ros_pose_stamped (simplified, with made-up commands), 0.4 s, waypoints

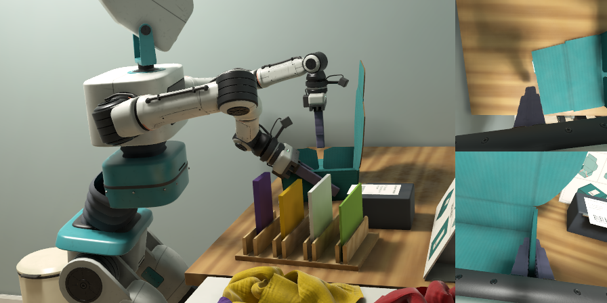R 534 -44 30, 81 1 -58, 1 -100 -1, 9. L 495 398 49, 1 0 -100, -4 -100 0, 0. Base. Camera 559 -1783 552, -16 96 -23, 99 15 -8
right_pose: {position: {x: 0.5341, y: -0.0442, z: 0.0304}, orientation: {x: -0.889, y: -0.002, z: -0.458, w: 0.006}}
right_gripper: {position: 0.0094}
left_pose: {position: {x: 0.4948, y: 0.3975, z: 0.0493}, orientation: {x: -1.000, y: 0.020, z: -0.005, w: 0.001}}
left_gripper: {position: 0.0000}
base: {forward: 0.0000, left: 0.0000, turn_left: 0.000}

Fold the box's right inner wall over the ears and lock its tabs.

right_pose: {position: {x: 0.5361, y: -0.0440, z: 0.0264}, orientation: {x: -0.891, y: -0.002, z: -0.454, w: 0.006}}
right_gripper: {position: 0.0073}
left_pose: {position: {x: 0.4984, y: 0.3977, z: 0.0472}, orientation: {x: -1.000, y: 0.020, z: -0.002, w: 0.001}}
left_gripper: {position: 0.0004}
base: {forward: 0.0003, left: 0.0001, turn_left: 0.000}
